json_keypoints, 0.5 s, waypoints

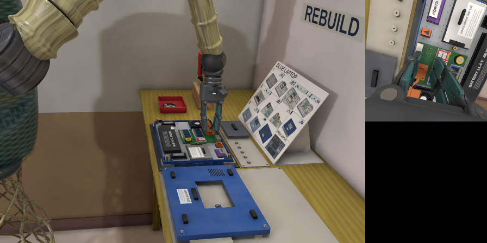R 709 -285 67, -10 -13 -99, -81 59 0, 30. Camera -239 -1053 607, 66 63 -40, 71 -71 5
{"arm": {"points": [720.8, -268.8, 185.7, 729.1, -299.4, 67.3, 688.6, -269.9, 67.4]}}

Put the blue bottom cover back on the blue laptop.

{"arm": {"points": [555.4, -384.5, 191.7, 568.1, -408.1, 72.1, 527.5, -378.7, 72.5]}}
